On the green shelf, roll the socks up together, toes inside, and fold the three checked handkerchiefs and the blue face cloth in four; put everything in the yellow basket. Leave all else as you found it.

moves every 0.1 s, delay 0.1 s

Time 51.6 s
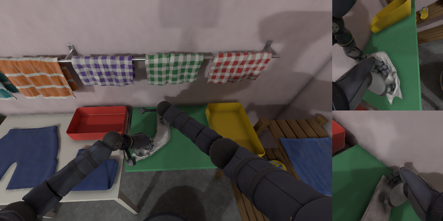C550 R495672383500600500494500600038t515519624i521573625m504572625r488572622l472574609e547604297 L476672330500600500421500439034t515478625i521429626m504429625r488428622l472426609e406618256 E500550

R500500502t500493500i500503500m500504500r500504500l500504500 Lt500504500i500496500m500496500r500496500l500496500
R500500502i500501500 L499500499r500497500l500497500
R500501502t500494500i500503500m500505500r500505500l500504500 L498500498t500505500i500495500m500495500r500495500l500495500
R500501502m500503500r500503500l500503500 L498500498i500497500r500497500l500497500
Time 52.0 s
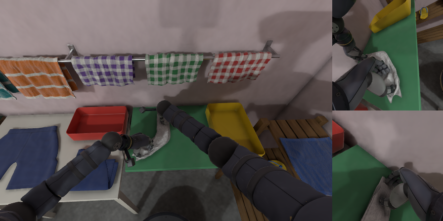C550 R495672384500600500494500600047t515514624i521576625m504576625r488576622l472578609e546603298 L475672330500600500421500439042t515482624i521425626m504425625r488424622l472422609e405618256 E500550

R500501502t500497501 Lm500498500
hold
Rt500500501
L500500500
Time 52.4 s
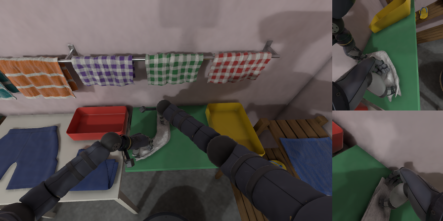C550 R495672385500600500494500600051t515511625i521578625m504578625r488578622l472581609e544602298 L475672329500600500421500439048t515485624i521422626m504422625r488422622l472419609e404618255 E500550

Rt500501500
Rt500502500
R500501500500500500500t500503500
R500499500 L500499500
R500496500t500503500 L500496500
R501493500t500503500e509498503 L500493500
R501488500e512495506 L500490500
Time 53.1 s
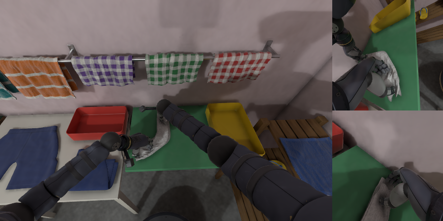C550 R495671384500600500494500600049t515514625i521578625m504578625r488578622l472581609e545603298 L475671329500600500421500439048t515485624i521422626m504422625r488422622l472419609e404618255 E500550

R500485500t500501500e512495506 L500489500
R500486499e510496505 L500489500
R500486500e509495506 L500489500
R499485501e509492507 L500488500
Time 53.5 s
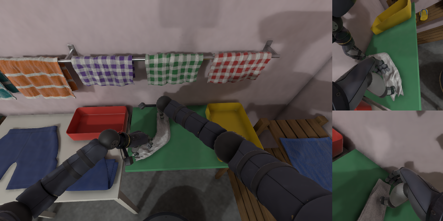C550 R495665384500600500494500600047t515516625i521578625m504578625r488578622l472581609e550601301 L475666329500600500421500439048t515485624i521422626m504422625r488422622l472419609e403617256 E500550

R500488500e508493506 L500490500
R500490500 L501493500
R501494500 L501495500
hold
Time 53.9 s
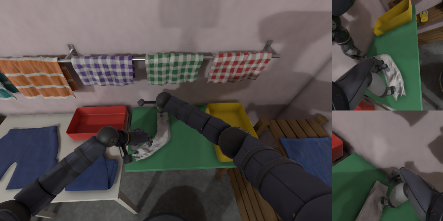C550 R495660384500600500494500600047t515516625i521578625m504578625r488578622l472581609e553598303 L475662329500600500421500439048t515485624i521422626m504422625r488422622l472419609e402616256 E500550

hold
hold
R505497494500498500500
R511494489500495500500
R519491483500492501500
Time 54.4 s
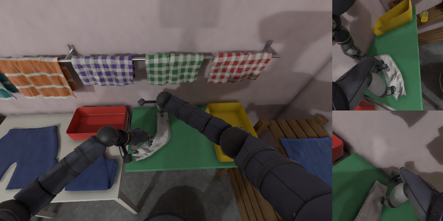C550 R496659383501600500493500600047t515516625i521578625m504578625r488578622l472581609e556598303 L475662329500600500421500439048t515485624i521422626m504422625r488422622l472419609e403616257 E500550

R523489479500490501500
R525489477499489500500
R524491478499488500500
R522494479500486500500
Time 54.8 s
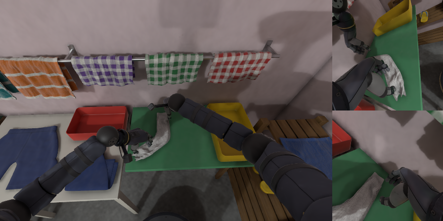C550 R505655375500600500479500598047t515516625i521578625m504578625r488578622l472581609e573601299 L475662329500600500421500439048t515485624i521422626m504422625r488422622l472419609e402616257 E500550

R521497479499485500500e537494490
R521497480499485500500e535492491
R521497481500485500500e533492489
R521499480500485500500e531492488
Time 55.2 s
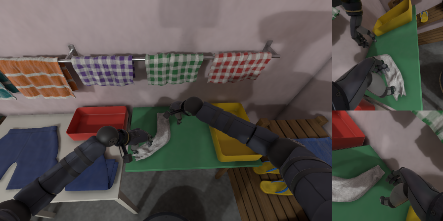C550 R515653366500600500458500591047t515516625i521578625m504578625r488578622l472581609e590600295 L475662329500600500421500439048t515485624i521422626m504422625r488422622l472419609e402616257 E500550

R520499480499486500500e529490488
R520499480499486500500
R520498480499485501500
R521498479499485501500
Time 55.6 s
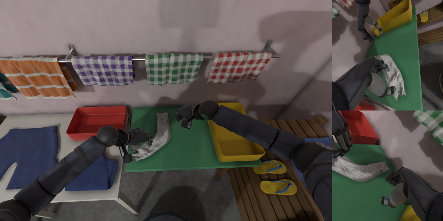C550 R524652357500600500439500579047t515516625i521578625m504578625r488578622l472581609e603596290 L475662329500600500421500439048t515485624i521422626m504422625r488422622l472419609e402616257 E500550

R521498480500486500500
R521499480500486500500
R520499481500486500500
R516498485500488500500
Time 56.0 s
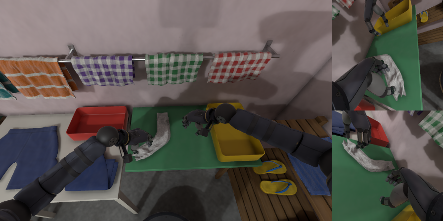C550 R534652348500600500423500563047t515516625i521578625m504578625r488578622l472581609e614590284 L475662329500600500421500439048t515485624i521422626m504422625r488422622l472419609e402616257 E500550

R511499489499491500500
R506500494
hold
hold
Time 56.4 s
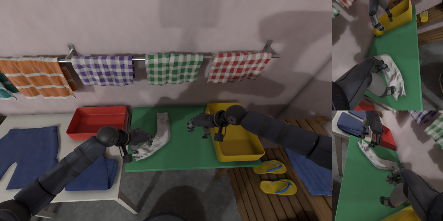C550 R539651343500600500415500553047t515516625i521578625m504578625r488578622l472581609e619587280 L475662329500600500421500439048t515485624i521422626m504422625r488422622l472419609e402616257 E500550

L497502498501500499500t500498500i500501500r500501500l500501500
L494504496502499497500t500497500i500503500m500503500r500503500l500503500
L490506494503499496500t501493500m500502500
L487507493504500495500t500497500i500503500m500503500r500503500l500503500
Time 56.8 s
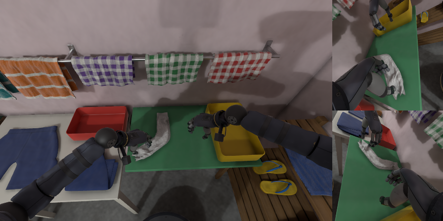C550 R539651343500600499415500553047t515516625i521578625m504578625r488578622l472581609e619587280 L474663328502600502421503439046t515483624i521423626m504422625r488422622l472421609e401616254 E500550

L487508492504500495500t500495499i500503499r500503500l500503500
L488509493504500495500t501487497i500508498m500505499r500504500l500504500
L491509495503500495500t500499500i500501500m500501500
L493509496502500497500t500493499i500504500m500502500
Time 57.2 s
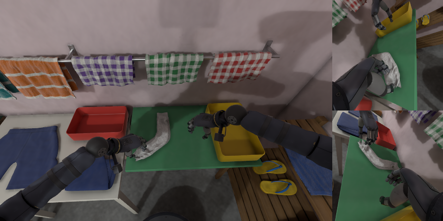C550 R539651343500600499415500553047t515516625i521578625m504578625r488578622l472581609e619587280 L469666326509599508422512439034t515476624i521428625m504426625r488427622l472425609e395613247 E500550

L496508497t499505501i500499501m500501500
L498508498t500496500i500502500r500504500l500504500
L499508500t500505501i500498500m500501500r499500500l501500500
L500508500r500499500l500499500
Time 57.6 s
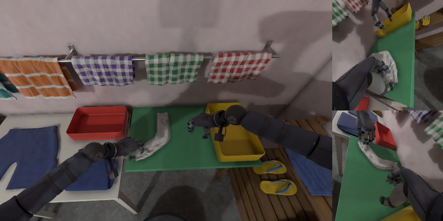C550 R539651343500600499415500553047t515516625i521578625m504578625r488578622l472581609e619587280 L467670324512599510422515439030t515474624i521430625m504428625r488429622l472427609e394612244 E500550

L500506500
L500504500
hold
L500502499
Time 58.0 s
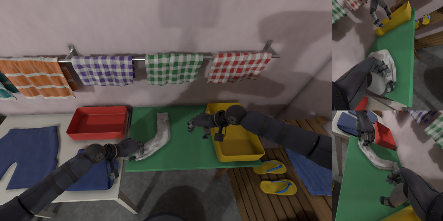C550 R539651343500600499415500553047t515516625i521578625m504578625r488578622l472581609e619587281 L466672325512599510422515439033t515477624i521429625m504428625r488428622l472426609e394613245 E500550

hold
hold
Lt500502500
hold
hold
Lt500502501
hold
L500502500
Lt500503501
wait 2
L500503500500500499500t500498499r500505500l500505500
L501503500501500498500t500492498i500502500m500502500
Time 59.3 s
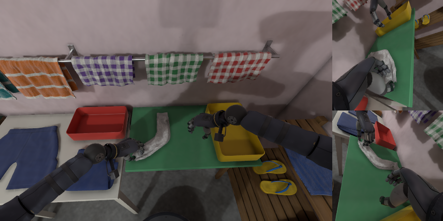C550 R539651343500600499415500553047t515516625i521578625m504578625r488578622l472581609e619587281 L466672325512599510422515439034t515477625i521429625m504428625r488428622l472426609e394613245 E500550

L501503500t501482496i500507499m500504499
L502502500501500499500t502479494i500509498m500505498
L503501501501500498500t503474491i500514497m500508498r500501500l500501500
L502500501t503477490i500514496m501509498r500503500l500503500
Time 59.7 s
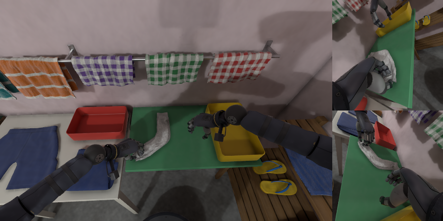C550 R539651343500600499415500553047t515516625i521578625m504578625r488578622l472581609e619587280 L467673325514598511422517439014t516462621i521435624m504432624r488433622l472431609e395613244 E500550

L501499501501500499500t501485494r500504500l500504500
L501499501501500499500t501490496i499511497m500505500r500505500l500505500
L501500501501500499500t501493497i499510497r500504500l500504500
L502500501501500498500t500494498i499510497r500504500l500504500
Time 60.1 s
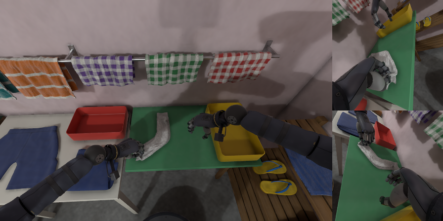C550 R539651343500600499415500553047t515516625i521578625m504578625r488578622l472581609e619587280 L468673325516598512423520440000t517451618i521438624m505440623r488437622l472435609e395613244 E500550

L502500501501500498500t500495499i500510498m500502500r500503500l500503500
hold
L501500501500500501500t501494498i500511497m500502500r500502500l500502500
L502500501498500503500t501492497i499512496m500503499r500503500l500503500
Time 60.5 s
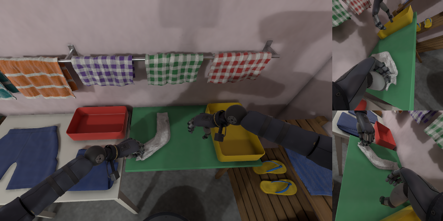C550 R539651343500600499415500553047t515516625i521578625m504578625r488578622l472581609e619587280 L469673326518598513423522440000t517451619i521439625m504442623r488441622l472439609e395613244 E500550

L502499502497500504500
L502499502497500504500t501489495i499513495m500504499
L502499501497500504500t502484492i499517494m501505498
L502499501497500504500t502482490i500518493m501506498
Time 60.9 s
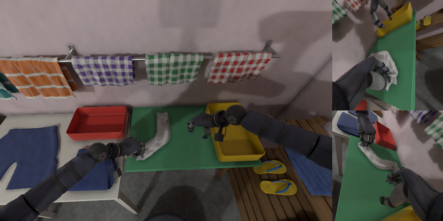C550 R539651343500600499415500553047t515516625i521578625m504578625r488578622l472581609e619587280 L469673326513599509422516439000t517451620i521438625m504443624r488444622l472442609e396614246 E500550

L502499501497500504500t503481489i500519492r500501500l500501500
L502499501497500504500t503480488i499520492m500507497
L501499501r500501500
Lr500501500l500501500
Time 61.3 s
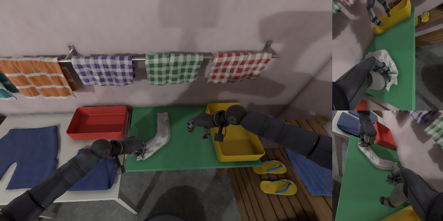C550 R539651343500600499415500553047t515516625i521578625m504578625r488578622l472581609e619587280 L470672327507600505421508439000t518451619i522439625m505445623r488445622l472443609e398615249 E500550

Lt503480489i499521492
hold
hold
Lm501506498r500501500
Lt503479488
Ll500501500
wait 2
Lt502483491i501519493m500505498
Lt502485493i501518494
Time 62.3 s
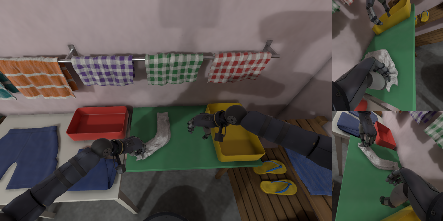C550 R539651343500600499415500553047t515516625i521578625m504578625r488578622l472581609e619587280 L470672327506600505421508439000t516450620i519438626m504445624r488446622l472445609e399615249 E500550

L499499500t501492496i500515495m500503499r500499500l500499500
L499498499501500499500t498506502i499507498m500498501r500495500l500495500
L499498499t497515504i499502499m500495501r500493500l500493500
L499499499501500499500t498517504i500500499m500493501r500493500l500493500
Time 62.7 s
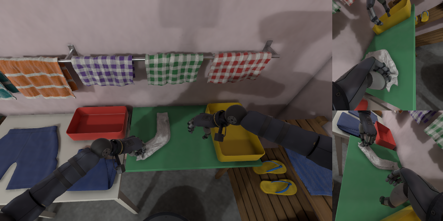C550 R539651343500600499415500553047t515516625i521578625m504578625r488578622l472581609e619587280 L469672326507600505421509439000t517452620i521439626m504445624r488445622l472443609e398615249 E500550

L498499500501500499500t498517503i500496500m500493501r500494500l500494500
L498499499501500499500t500508501
L499499499t500505500i500496500m500496500r500496500l500496500
L499499499501500499500i500496500m500497500r500496500l500496500
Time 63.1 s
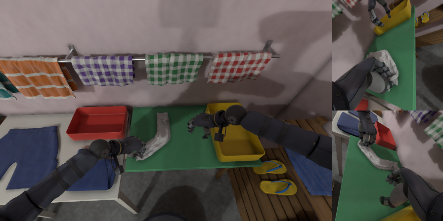C550 R539651343500600499415500553047t515516625i521578625m504578625r488578622l472581609e619587280 L469671326508599507422511439018t515471625i521438625m504437625r488437622l472435609e397615248 E500550

L499499499t500503500i500495500m500496500r500495500l500495500
L499499499501500498500t500503500m500496500
L499500499502500497500
L499502499503500496500t500501500i500500501m501500500r499500500l501500500
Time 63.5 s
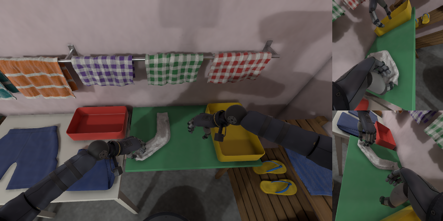C550 R539651343500600499415500553047t515516625i521578625m504578625r488578622l472581609e619587280 L469671326510599508422513439026t515473624i521433625m504433625r488432622l472430609e396614247 E500550

L500503500504500495500i500501500m500501500r500501500l500501500
L500503500504500495500i500501500
L500502500502500497500t500499500
L500500500
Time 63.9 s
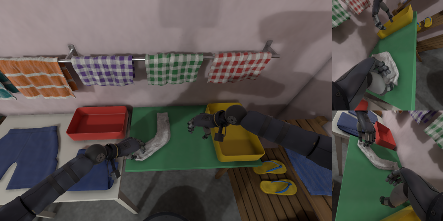C550 R539651343500600499415500553047t515516625i521578625m504578625r488578622l472581609e619587280 L469672326517598513423522440027t515474624i521433625m504432625r488432622l472430609e395613245 E500550

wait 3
L500501500
L500502500
L500503500
hold
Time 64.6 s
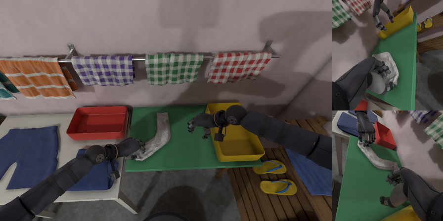C550 R539651343500600499415500553047t515516625i521578625m504578625r488578622l472581609e619587281 L469672326518597514423523440026t515473624i521433625m504433625r488432622l472430609e395613245 E500550

L501503500t500501500
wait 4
L500503500t501500501
hold
hold
L501503500500500499500t500497500i500502500m500501500r500506500l500506500
Lt501492498i500504499m500503499
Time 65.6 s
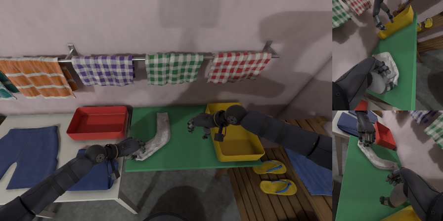C550 R539651343500600499415500553047t515516625i521578625m504578625r488578622l472581609e619587281 L469672327518597514423522440026t515474625i521433625m504433625r488432622l472431609e395613245 E500550

L501504501501500499500t501486496i500507498m500504499r500506500l500506500
Lt501485496i500508498m500505499
L502501501t501485495i499508498m500505499
L502500501i499506499m500504499r500501500l500501500
